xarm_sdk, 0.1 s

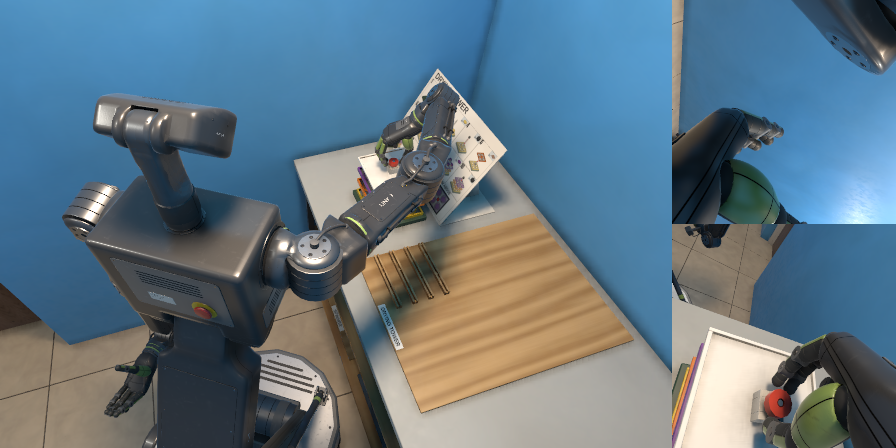R 582 -264 999, -1 0 -100, -23 97 0, 30, tips 15 24 124, 23 69 126, 7 69 125, -10 40 66, -21 39 59. L -144 284 701, -64 16 75, 77 15 62, 96, tips 15 12 123, 21 -106 124, 4 -106 125, -13 -107 122, -28 -104 102. Base. Camera -364 -386 1854, 61 19 -77, 29 -96 -1
right.set_servo_cartesian([582.3, -263.9, 999.0, 179.9, -0.3, -166.5])
right.set_gripper_position(267)
right.move_thumb(14.7, 24.0, 123.9)
right.move_index(23.3, 69.3, 125.9)
right.move_middle(6.7, 69.0, 125.5)
right.move_ring(-9.7, 39.9, 66.4)
right.move_little(-21.5, 39.0, 59.2)
left.set_servo_cartesian([-144.1, 284.4, 700.5, 39.7, -12.6, -89.2])
left.set_gripper_position(850)
left.move_thumb(15.1, 12.0, 123.1)
left.move_index(21.1, -105.7, 124.2)
left.move_middle(4.0, -106.2, 125.3)
left.move_ring(-12.5, -106.9, 121.5)
left.move_little(-28.1, -104.4, 102.2)
base.move(0.0, 0.0, 0.0)

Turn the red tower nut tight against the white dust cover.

right.set_servo_cartesian([582.6, -264.5, 998.8, 180.2, -0.4, -166.9])
right.set_gripper_position(206)
right.move_thumb(14.7, 27.0, 124.9)
right.move_index(23.3, 63.3, 125.9)
right.move_middle(6.7, 64.5, 125.5)
right.move_ring(-9.8, 39.8, 66.5)
right.move_little(-21.1, 39.0, 58.7)
left.set_servo_cartesian([-143.9, 284.1, 700.8, 39.6, -12.6, -89.1])
